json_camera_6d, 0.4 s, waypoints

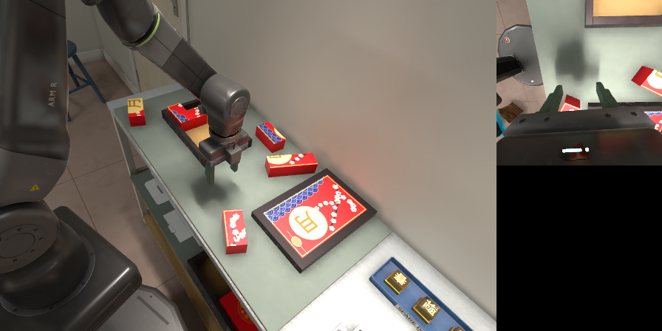R -65 19 746, -10 67 74, 75 -43 50, 65. Camera 668, 9 -68 -73
{"arm": {"position": [-0.065, 0.019, 0.746], "rotation": [-0.654, -0.602, 0.458, 0.749, -0.435, 0.500], "gripper": 0.065}}

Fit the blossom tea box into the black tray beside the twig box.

{"arm": {"position": [-0.034, 0.088, 0.686], "rotation": [-0.262, -0.723, 0.640, 0.960, -0.130, 0.247], "gripper": 0.065}}
